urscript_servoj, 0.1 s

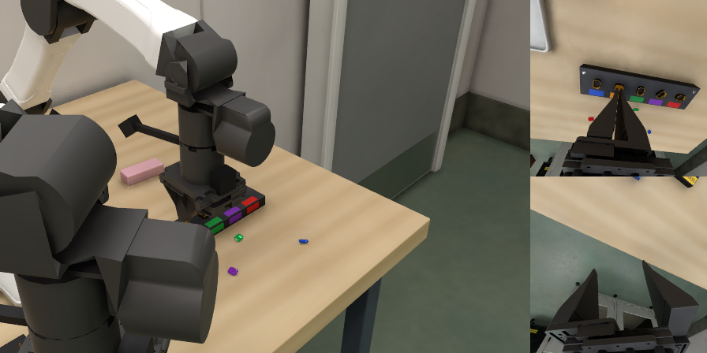R joints 1 26 72 83 89 -2, 397 -295 972, -3 2 -100, -5 100 2, 75. L joints 30 41 67 74 90 -6, 403 110 894, -3 1 -100, 58 81 0, 3. Camera 604 -558 1400, -11 84 -54, 99 14 2
servoj([0.0114, 0.4579, 1.2611, 1.4505, 1.5537, -0.0351]) # right
rq_move(0) # right
servoj([0.5172, 0.7069, 1.1780, 1.2856, 1.5689, -0.1076]) # left
rq_move(245) # left

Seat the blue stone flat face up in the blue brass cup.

servoj([0.5172, 0.7068, 1.1729, 1.2912, 1.5689, -0.1106]) # left
rq_move(177) # left
